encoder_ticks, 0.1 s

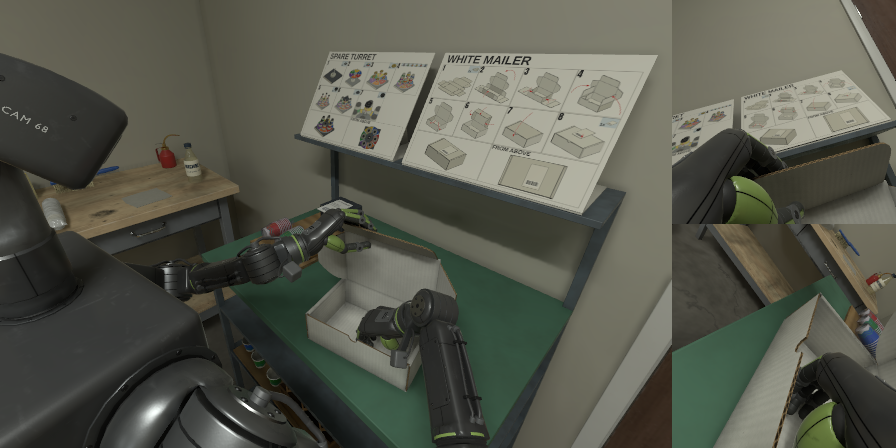R joints 33 37 -31 101 77 -80 -58, 462 -148 897, 16 4 -99, -2 100 3, 50, tips 8 2 125, 20 66 124, 4 68 126, -12 69 121, -21 38 55. L joints 46 19 -60 118 -26 -51 81, 524 -79 1140, 70 -58 -43, -52 0 -85, 16, tips 18 -32 124, 20 -64 126, 4 -62 125, -13 -62 123, -29 -60 110. Torso joints 457. Base. Camera -3 -370 1501, 72 50 -48, 57 -82 -1
2423,2471,1691,3201,2922,1139,1387,50,8,2,125,20,66,124,4,68,126,-12,69,121,-21,38,55,2568,2261,1364,3393,1754,1467,2969,16,18,-32,124,20,-64,126,4,-62,125,-13,-62,123,-29,-60,110,457,0,0,2048

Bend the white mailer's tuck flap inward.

2412,2469,1687,3181,2917,1148,1367,47,10,6,125,20,68,125,4,68,126,-12,69,121,-21,37,55,2570,2260,1364,3390,1755,1467,2969,70,15,-2,124,20,-90,125,4,-88,125,-12,-89,122,-26,-93,107,456,0,0,2048
